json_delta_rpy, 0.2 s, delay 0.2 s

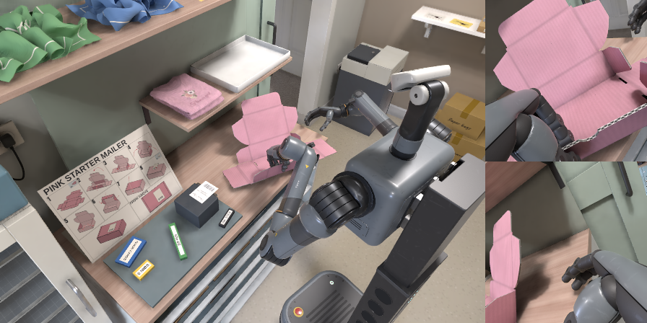R 579 -313 906, -10 91 -40, 99 10 -1, 71, tips 17 4 124, 28 91 125, 6 91 125, -16 90 121. L 475 4 916, -3 -10 -99, -99 14 2, 0, tips 16 -23 123, 23 -36 119, 6 -39 120, -13 -47 121. Base. Camera -211 750 1933, 55 -44 -71, -62 -78 0

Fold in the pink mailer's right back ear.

{"right": {"position": {"x": 1.5, "y": 20.0, "z": 0.2}, "rotation": {"roll": 0.1, "pitch": 0.0, "yaw": 1.0}, "grip": 0.97, "index": {"index_x": 1.1, "index_y": 2.3, "index_z": -0.5}}, "left": {"position": {"x": -0.2, "y": 0.9, "z": 3.5}, "rotation": {"roll": -1.1, "pitch": 0.9, "yaw": 0.1}, "index": {"index_x": -0.1, "index_y": 2.0, "index_z": -2.2}}}
